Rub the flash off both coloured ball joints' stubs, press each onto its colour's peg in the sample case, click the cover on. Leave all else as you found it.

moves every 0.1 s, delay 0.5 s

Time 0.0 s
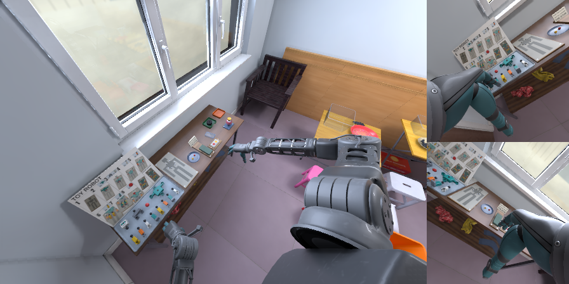C553 R537699368500600500418500557096t515488623i521606624m504606625r487607622e618599313 L455712267500600500582500442096t515512623i521394624m504394625r487393622e469650162

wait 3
R500499500e502502500 L500499500e499504499
Re503503499 Le499507499
Re503504499 Le499509499
Re503504499 Le499510499
Re504506499 Le499512499
Re505507498 Le498514499
R501499501e505509497 Le498515499
Re506510496 Le498516500
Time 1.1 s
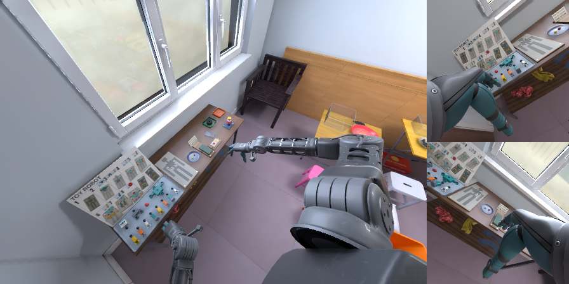C553 R540697369500600500417500556096t515488623i521606624m504606625r487607622e622599313 L458711267500600500582500443096t515512623i521394624m504394625r487393622e472651162

Re506511496 Le498517500
Re506513495 Le498519501
Re506515494 L500499501e498520501
Re506516494 Le497520502
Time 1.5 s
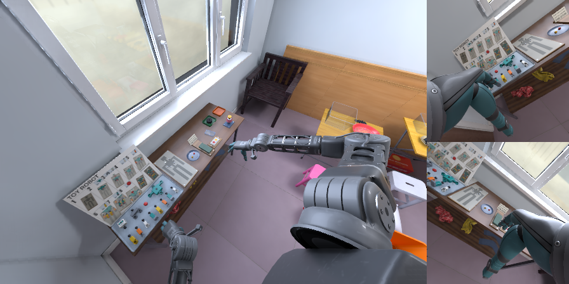C553 R537693368500600500418500557096t515488623i521606624m504606625r487607622e622598312 L455707267500600500582500442096t515512623i521394624m504394625r487393622e468653161

Re505516494 Le497520502
Re505517494 Le498520502
Re505519493 Le498520503
Re505521492 Le498520503
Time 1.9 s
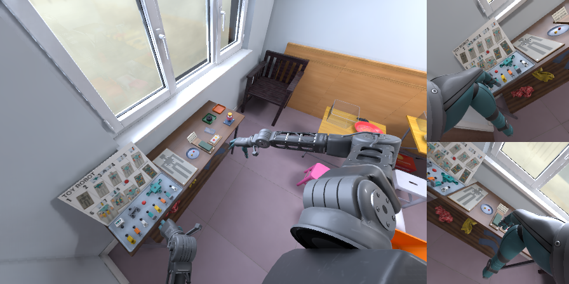C554 R537684369500600500418500557096t515488623i521606624m504606625r487607622e624595310 L455698268500600500582500442096t515512623i521394624m504394625r487393622e468652162

Re504523492 Le498520504
Re504523493 Le498520504
Re503522494 Le498520505
Re503521495 Le498520505
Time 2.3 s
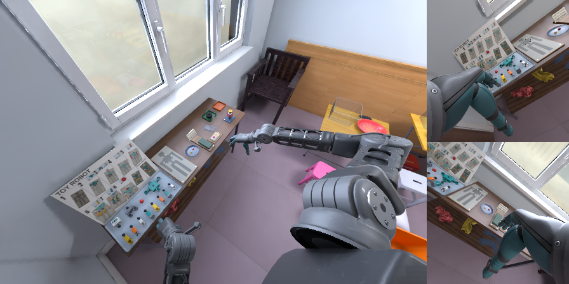C553 R539676368500600500418500557096t515488623i521606624m504606625r487607622e628594306 L457689267500600500581500442096t515512623i521394624m504394625r487393622e468652162

R500500501e503521495 Le498520506
Re502521496 Le498520507
Re502520496 Le497520507
Re502520497 Le497520508
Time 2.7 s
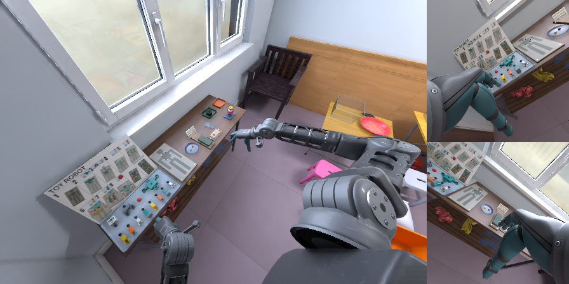C553 R537664369500600500418500557096t515488623i521606624m504606625r487607622e627592304 L455677268500600500582500442096t515512623i521394624m504394625r487393622e465649165

Re502520497 Le497520508
R500501500e501517498 L500501500e498517507
Re501513499 Le499513506
Re501510499 Le499510505
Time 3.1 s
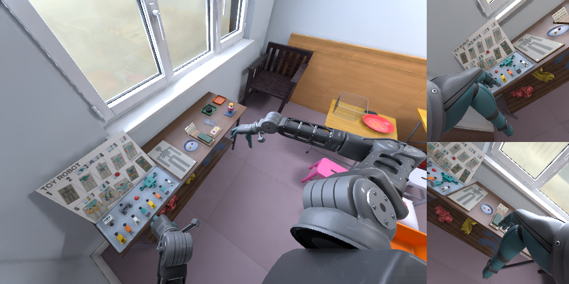C553 R535663368500600500417499556096t515488623i521606624m504606625r487607622e627600302 L453677267500600500582500442096t515512623i521394624m504394625r487393622e463657166

Re500509499 Le499508505
Re500507499 Le499507504
hold
R500501500 L500501500
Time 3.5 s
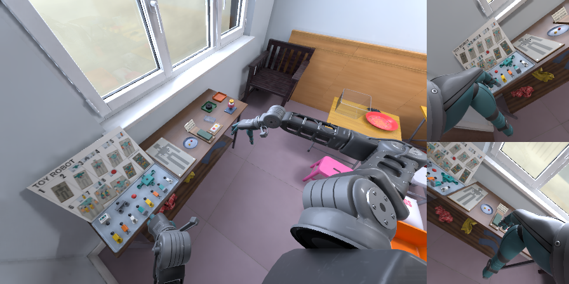C553 R539649367500600500417500556096t515488623i521606624m504606625r487607622e632593300 L458663266500600500582500443096t515512623i521394624m504394625r487393622e467650168

hold
hold
hold
hold
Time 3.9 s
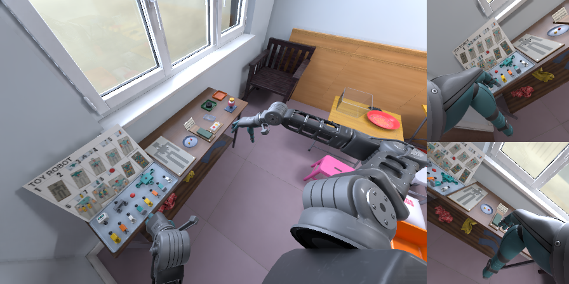C553 R538647370500600500417500556096t515488623i521606624m504606625r487607622e631594303 L457661269500600500582500442096t515512623i521394624m504394625r487393622e465651173

B505500500
B515500500
B526500500
B536500500
B545500500
B553500500
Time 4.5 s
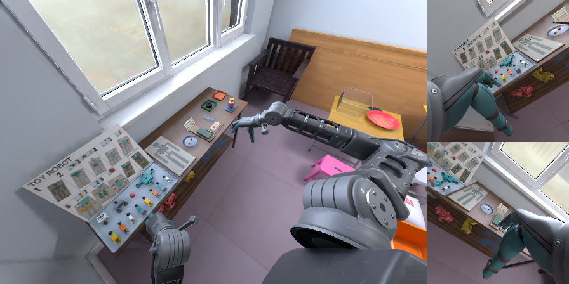C553 R538647370500600500417500556096t515488623i521606624m504606625r487607622e631594303 L457661269500600500582500442096t515512623i521394624m504394625r487393622e465651173

B559500500
B564500500
B567500500
B568500500
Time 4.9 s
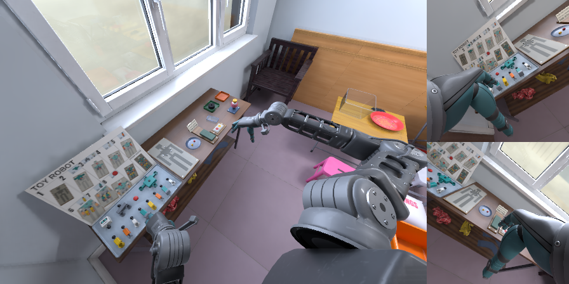C553 R534643371500600500418500557096t515488623i521606624m504606625r487607622e624589304 L452656270500600500581500442096t515512623i521394624m504394625r487393622e457646175

R500500500 B567500500
B564500500
B560500500
B555500500
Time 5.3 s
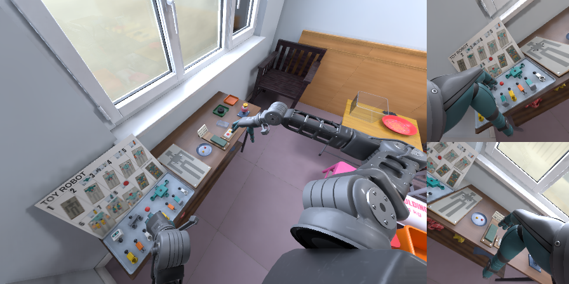C553 R533647370500600500417500556096t515488623i521606624m504606625r487607622e622593304 L451660268500600500582500443096t515512623i521394624m504394625r487393622e457650174

B548500500
B539500500
B530500500
B520500500
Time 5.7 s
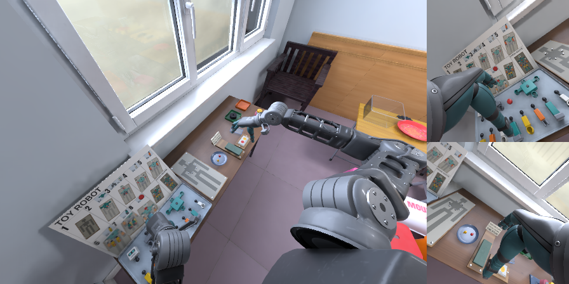C553 R533644373500600500417500556096t515488623i521606624m504606625r487607622e624591308 L452657272500600500582500443096t515512623i521394624m504394625r487393622e458647177

B509500500
hold
hold
B500500500
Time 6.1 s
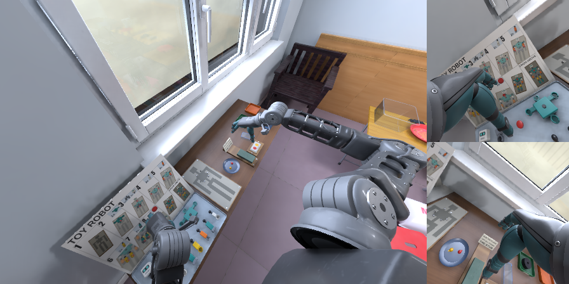C553 R533645371500600500417500556096t515488623i521606624m504606625r487607622e625592304 L452658269500600500582500443096t515512623i521394624m504394625r487393622e460648173

Ri498500500m500487500r500495501
Ri496500500m500461491r500472499
Ri495500500m501443468r501440477
Rm502453453r502441452
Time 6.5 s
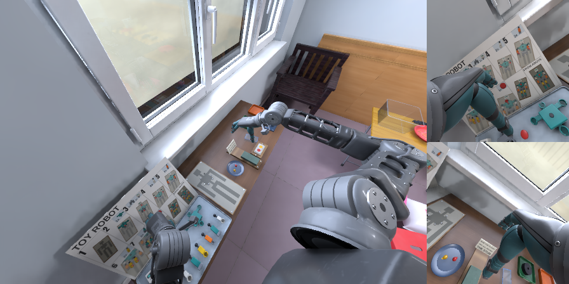C553 R535645368500600500418500557096t515488623i521606624m504606625r487607622e627592301 L453658268500600500582500442096t515512623i521394624m504394625r487393622e460648171

Ri498500500m502476459r505466451
Rr502491467
Rr500499487
Rr500499494
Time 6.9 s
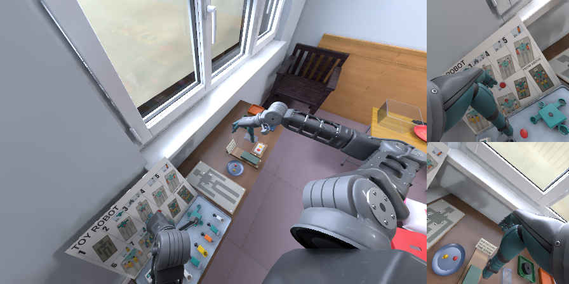C553 R536643367500600500418500557090t515488623i518605624m504580622r487589622e629590299 L454656267500600500581500442096t515512623i521394624m504394625r487393622e462646170

R500501499500499500500t500509501i499491501
R499505498500497500500t500512501i499489501e499504499
R498511496500493500500t500513501i500487501e498508499
R497518494500488500500t500512500i500487500e496514499
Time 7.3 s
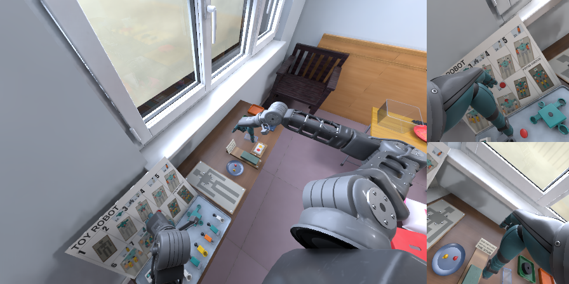C553 R536643367500600500418500557072t515488623i516605624m506544575r490540570e629590299 L454656267500600500581500442096t515512623i521394624m504394625r487393622e462646170

R497524492500485500500t500513500i500487500e495519497
R496526490500483500500t500513500i500488500e493523496
R496527489500483500500t500512500i500487500e490526496
R495527490499483500500t500511500i500488500e489526497
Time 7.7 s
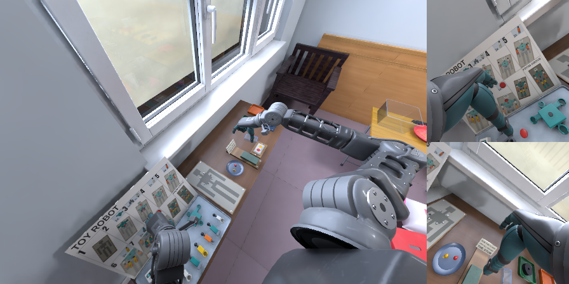C553 R536645366500600500415500552055t515499624i515594625m506544575r490540566e628592299 L454657267500600500581500442096t515512623i521394624m504394625r487393622e462646170

R495528490499482500500t500509500i500488500e490519501
R495527490500483500500t500509500i500495500e493508506
R496527490500484500500t500507500i500495500
R496527490500485500500t501505499i501493499m500500499
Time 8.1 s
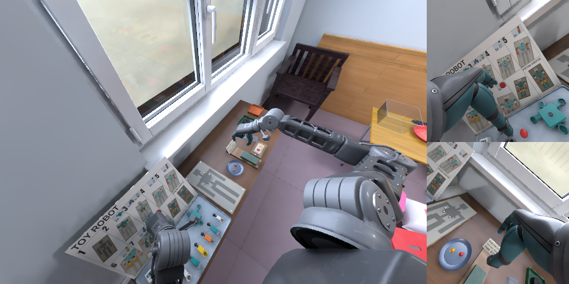C553 R535656362500600500405500531032t515514624i515578625m506544575r490540566e625601298 L454656267500600500581500442096t515512623i521394624m504394625r487393622e462646170

R496527490500485500500t500501500i500498500m500500499
R496527490500485500500t500506499i500494499
R496527490500485500500t499500500i499502500m500500501
R495526489500486500500m500500501
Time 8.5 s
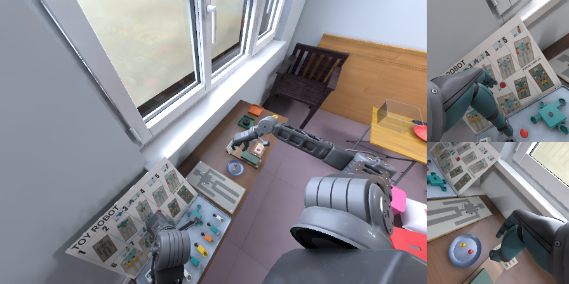C553 R533668358500600500400500506016t515525624i515568625m506543575r490540566e622606300 L454657267500600500581500442096t515512623i521394624m504394625r487393622e462647170

R495524488500488500500
R495521487500490500500
R495517488500492500500
R496511491500495500500e496502503
